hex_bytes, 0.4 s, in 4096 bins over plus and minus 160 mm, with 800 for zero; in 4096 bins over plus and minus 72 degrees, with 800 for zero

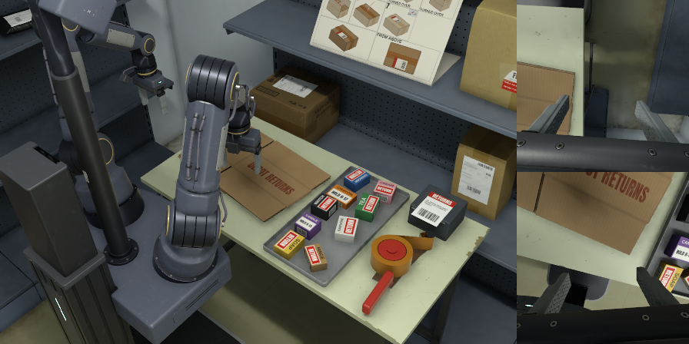R -103 1032 1211, 0 100 0, 94 0 -34, 89. L -391 1045 1540, 2 100 -3, -73 4 68, 89. Base. Camera 1218, -3 66 75, 100 5 0

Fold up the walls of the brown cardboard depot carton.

9ABBA08568048024F75D14E555580385480C84B5D1800800800
